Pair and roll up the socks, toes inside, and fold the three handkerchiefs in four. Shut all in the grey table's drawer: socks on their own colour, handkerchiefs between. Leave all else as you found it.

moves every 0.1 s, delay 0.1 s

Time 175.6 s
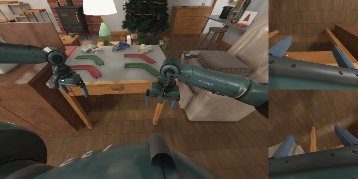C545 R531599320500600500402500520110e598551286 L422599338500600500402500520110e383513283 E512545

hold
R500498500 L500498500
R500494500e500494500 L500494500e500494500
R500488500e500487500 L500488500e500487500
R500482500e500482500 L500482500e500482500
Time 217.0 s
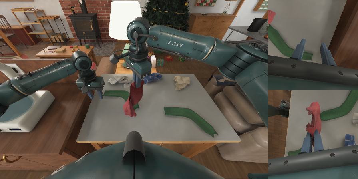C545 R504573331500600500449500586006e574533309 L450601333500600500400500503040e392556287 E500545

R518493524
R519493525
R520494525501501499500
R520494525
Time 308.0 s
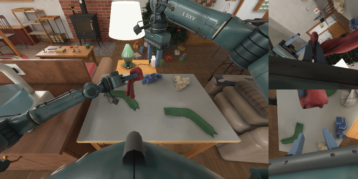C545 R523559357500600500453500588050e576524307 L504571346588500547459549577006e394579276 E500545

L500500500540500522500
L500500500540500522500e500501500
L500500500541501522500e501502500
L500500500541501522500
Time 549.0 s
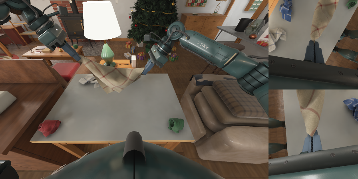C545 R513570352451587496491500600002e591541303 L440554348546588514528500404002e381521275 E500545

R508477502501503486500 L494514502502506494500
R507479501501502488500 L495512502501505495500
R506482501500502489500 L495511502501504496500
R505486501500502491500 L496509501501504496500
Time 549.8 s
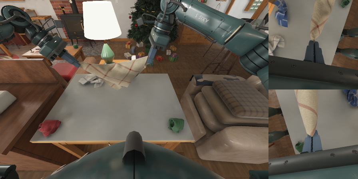C545 R517558353475597499497500600002e584527305 L436561349556582510518500402002e379526274 E500545

hold
hold
hold
hold
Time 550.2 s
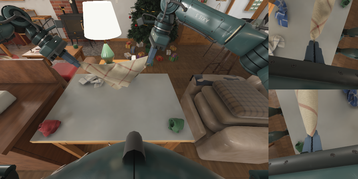C545 R517558353474597499497500600002e584527305 L436561349556582510518500402002e379526274 E500545

hold
R500504491 L501503491
R501509482 L502507482
R502511474 L502509475
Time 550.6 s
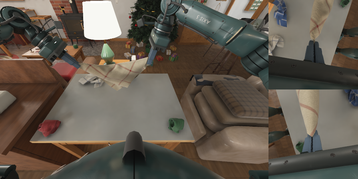C545 R517560349474597499497500600002e587529304 L437563345556582510518500402002e377527271 E500545

R502512469 L502511472
R502514465 L502512469
R503515464 L502513467
R503516464e518505490 L502514466
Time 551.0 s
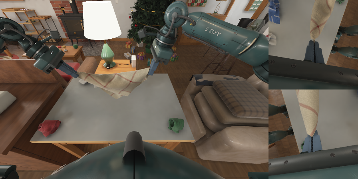C545 R518566335475597500497500600002e596533300 L438568332556582511518500402002e371531261 E500545

R502516465 L502514468
R502516469 L502514472
R502516474 L502514476
R501515481 L501514482
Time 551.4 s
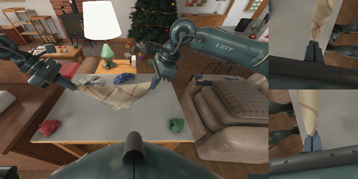C545 R519572322475597500497500600002e601534297 L439573321556582511518500402002e368533253 E500545

R500514488 L501513489
R500513494 L500512495
R501512498 L500512498
R501511500 L500512500
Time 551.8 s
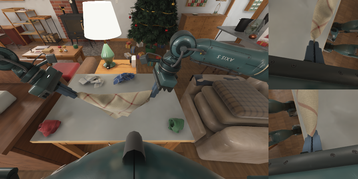C545 R519578318475597499497500600002e604538296 L439579317556582510518500402002e367535248 E500545

R500511501 L500512501
R500513503 L500513503
R500515507 L500515506
R500516511 L500516511
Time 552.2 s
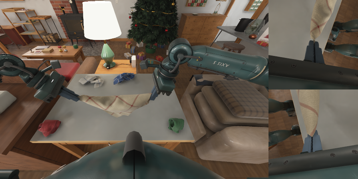C545 R519583319475597499497500600002e604540295 L439584317556582510518500402002e367536249 E500545

R500518514 L500517514e504498513
R500518516 L499518517e504498514
R500518517 L500518517e504500515
R500519517 L500519517
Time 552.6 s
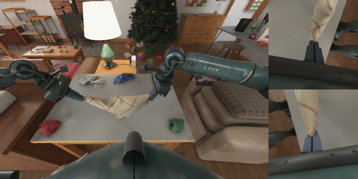C545 R519591325475597499497500600002e602544296 L439592324556582510518500402002e369536254 E500545

R500520518 L500520518
R500521519 L500521518
R500522519 L500522520
R501523520 L499523520
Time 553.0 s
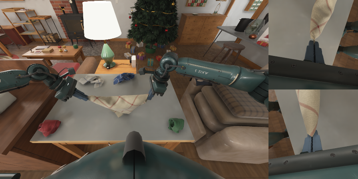C545 R519600333475597499497501600002e600548298 L439601332556582510518500402002e371538262 E500545

R501522521 L500522520
R500521520 L500521520
R500520520 L500520521
R500520519 L499519520
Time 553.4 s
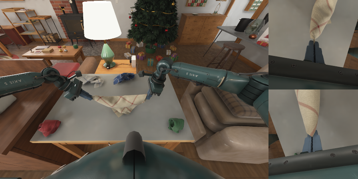C545 R519610342474597499497501600002e595552299 L439611341556582510518500402002e376541271 E500545

R500518519 L500517518
R500516518501500500500 L500516518
R500515518 L500514518
R500515518 L500513518e513505516
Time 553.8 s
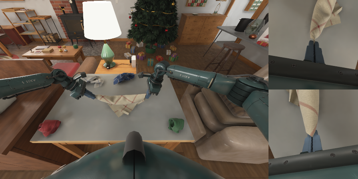C545 R519617350474597499497500600002e590556301 L439618349556582510518500402002e381545278 E500545

R501514519 L500513518
R501514518 L500513518
R500513518 L500513518
R500512517 L500511518
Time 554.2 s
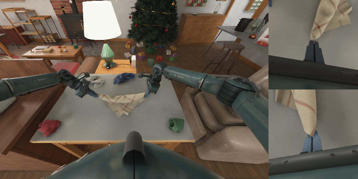C545 R519624359474597499497500600002e582559304 L439624358556582510518500402002e388550286 E500545

R500511517 L500510516
R500510515 L500509514
R500509513 L500508513
R500507510 L500507510
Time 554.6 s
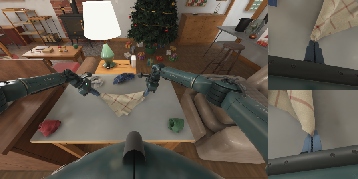C545 R519629366474597499497500600002e575561305 L439628364556582510518500402002e395554291 E500545

R500505508 L500505508
R500503504 L500503504
R500501501
L500500500
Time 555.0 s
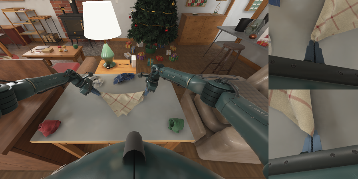C545 R519630368474597499497500600002e572561305 L439630367556582510518500402002e397555293 E500545

hold
hold
R500500500500499499530
hold
R500500500500500500500
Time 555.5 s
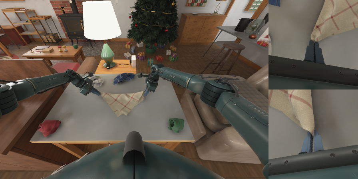C545 R519630368475597499496500600015e571561306 L439630367556582510518500402002e397555293 E500545

hold
R500500500
hold
hold
hold
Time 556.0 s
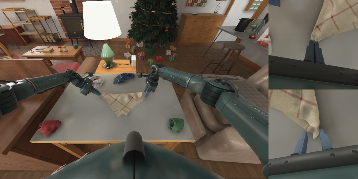C545 R519630368474597499496500600032e572561306 L439630367556582510518500402002e397555293 E500545

R503494501
R506489501
R509485500
R510484500
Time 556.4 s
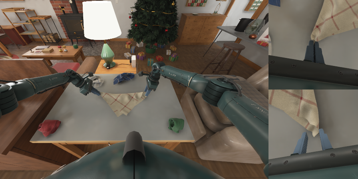C545 R521627368474597499496500600032e573560306 L439630367556582510518500402002e397555293 E500545

R508485500
R505489499
R500494496500502499500
R494497493500504499500
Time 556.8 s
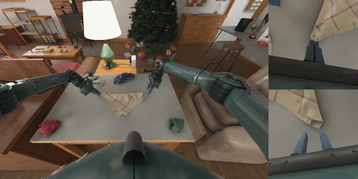C545 R524621368474597499497500600032e578557305 L439630367556582510518500402002e397555293 E500545

R487499488500507497500
R481499483500510496500
R476498478499513495500
R474499475499514495500
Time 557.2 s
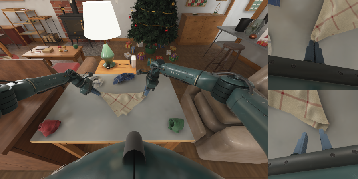C545 R518621362479598502509500600032e579557305 L439630367556582510518500402002e397555293 E500545

R471499473499515494500e488493505
R471499472498516494500
R472499473498515494500
R475500475498514495500
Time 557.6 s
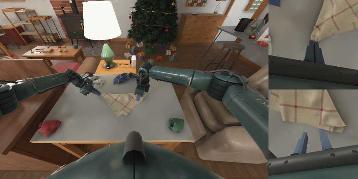C545 R505620350489599504531500595032e575554307 L439630367556582510518500402002e397555293 E500545

R478499479498512496500
R482500483498510497500
R486502487498508498500
R489504489499506498500
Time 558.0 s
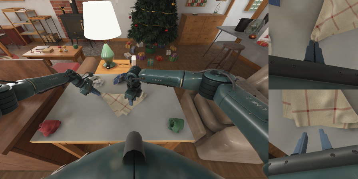C545 R497620341495600502547500588032e567554308 L439630367556582510518500402002e397555293 E500545

R491507490499505498500
R491510491499504499500
R492511492499504499500
R493512493499504499500
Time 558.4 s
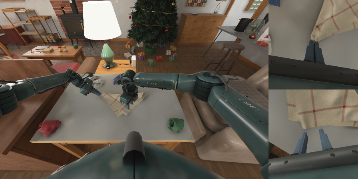C545 R492624337498600501554500584032e562556308 L439630367556582510518500402002e397555293 E500545

R494512494499503499500
R495512494500503499500
R495509495500503499500
R496507497
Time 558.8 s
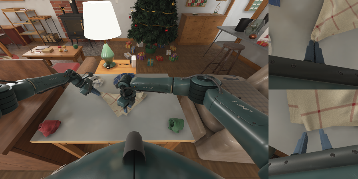C545 R490629334500600500558500581032e558559308 L439630367556582510518500402002e397555293 E500545

hold
hold
hold
R499505499501500499500
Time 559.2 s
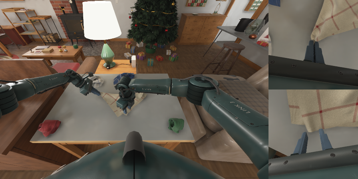C545 R489630334500600500559500581032e558560307 L439630367556582510518500402002e397555293 E500545

R498511499
R498513499502500499500
R499512500502500499500
R500509500
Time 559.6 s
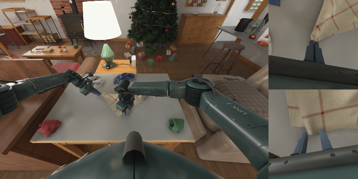C545 R488635333502600502558497581032e556561307 L439630367556582510518500402002e397555293 E500545

R500507500
R500505500
R500503500
hold
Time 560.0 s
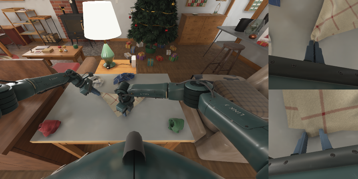C545 R488637334502600503559497581032e555563306 L439630367556582510518500402002e397555293 E500545

R500501500
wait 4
R500502500
hold
hold
R500502500500500499493
hold
R500502500500500500493
R501502501500500500493
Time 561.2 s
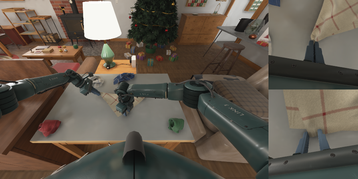C545 R488637333502600503558497581022e555563306 L439630367556582510518500402002e397555293 E500545

R501502501500500500493
R501502500500500499493
R501502500500500499494
R501502500500501500496
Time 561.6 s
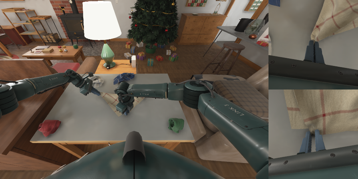C545 R488638333502600503558497581008e555563306 L439630367556582510518500402002e397555293 E500545

R501502500500501500497
R501501500500500500497
hold
hold
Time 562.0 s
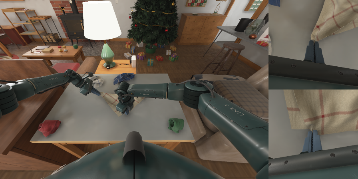C545 R488637333502600503559497581002e555563306 L439630367556582510518500402002e397555293 E500545

hold
R500502500500500499504
hold
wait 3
R502496501499499500500 L501496499500501501500
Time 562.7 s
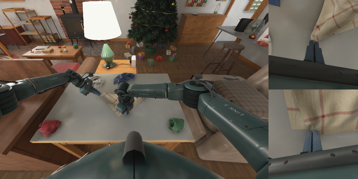C545 R488638334502600503559496581002e555563306 L439630367556582510518500402002e397555293 E500545

R504490503499498501500 L502491499500502502500
R504484504499498501500 L503487499499503503500
R504481503499497501500 L504485498499503504500
R505478504499496501500 L505483497499504505500
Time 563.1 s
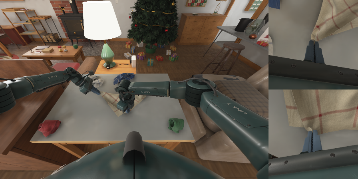C545 R489634334501600502557498582002e557561307 L439627366554584508515500401002e397553293 E500545

R506477504498496500500 L504483496499504505500
R507477504499496500500 L505482497500503504500
R508476504499496500500 L506481496500502504500
R510475504499495500500 L508478495499502505500
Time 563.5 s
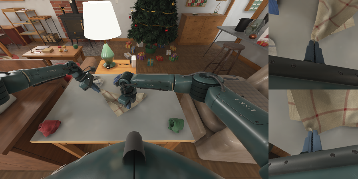C545 R492624336500600500552499586002e560556308 L442619365548587505511500401002e396547293 E500545

R514474504500494500500 L510476494499502505500
R518471504500493500500 L514474492499502505500
R522469504500492500500 L516472491500502505500
R525468504500490500500 L518470490500502505500e502475501
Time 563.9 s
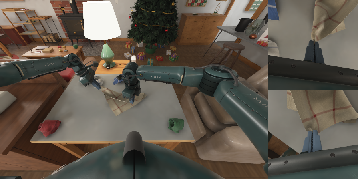C545 R498612338500600500544500590002e567550309 L446609362542591503508500400002e395539293 E500545

R528467504499490500500 L520468488499501505500
R530467503499490500500 L521467488499501506500
R529467503500490500500 L521468487499501506500
R528468503500491500500 L521469487500501505500
